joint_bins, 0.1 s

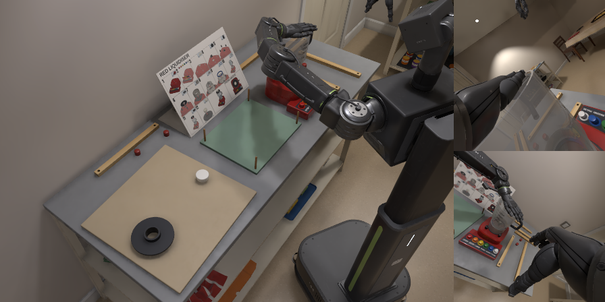R joints 145 52 -110 114 106 -71 41, 445 -155 1287, 0 0 -100, 94 35 0, 81, tips 13 -10 103, 18 88 105, 3 90 105, -11 90 102, -24 88 86. L joints 101 22 -118 52 -1 59 91, 632 41 1105, 4 -45 -89, -6 89 -46, 23, tips 40 -89 61, 22 -121 81, 3 -128 86, -15 -121 82, -34 -104 71. Torso joints 764. Base. Camera -588 881 2051, 62 -25 -74, -39 -92 -1

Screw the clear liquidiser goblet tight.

128 128 128 129 128 128 128 255 128 128 128 128 128 128 128 128 128 128 128 128 128 128 128 130 129 128 129 128 129 129 100 129 128 128 128 128 128 128 128 128 128 128 128 128 128 128 128 128 128 128
